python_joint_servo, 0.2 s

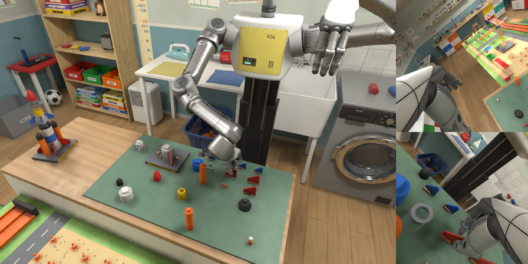R joints 63 17 -65 69 101 -96 -122, 561 19 51, -1 19 -98, -100 0 1, 6, tips 16 35 134, 17 66 136, 7 47 80, -11 43 71. L joints 94 69 -51 110 83 -97 61, 632 239 595, 0 0 -100, -100 0 0, 104, tips 9 10 133, 25 -112 135, 7 -113 135, -11 -113 131. Torso joints 856. Base. Camera 1328 197 830, -74 -32 -59, -39 92 -1
right.servo_j([1.106, 0.290, -1.143, 1.207, 1.771, -1.674, -2.133])
right.gripper.move(0.006)
right.move_thumb(0.016, 0.035, 0.134)
right.move_index(0.017, 0.066, 0.136)
right.move_middle(0.007, 0.047, 0.080)
right.move_ring(-0.011, 0.043, 0.071)
left.servo_j([1.647, 1.210, -0.884, 1.928, 1.455, -1.685, 1.070])
left.gripper.move(0.104)
left.move_thumb(0.009, 0.010, 0.133)
left.move_index(0.025, -0.112, 0.135)
left.move_middle(0.007, -0.113, 0.135)
left.move_ring(-0.011, -0.113, 0.131)
torso.move(0.856)
base.move(0.000, 0.000, 0.000)

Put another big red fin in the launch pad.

right.servo_j([1.101, 0.281, -1.147, 1.193, 1.761, -1.668, -2.144])
right.gripper.move(0.000)
right.move_thumb(0.017, 0.040, 0.134)
right.move_index(0.018, 0.059, 0.135)
right.move_middle(0.007, 0.048, 0.079)
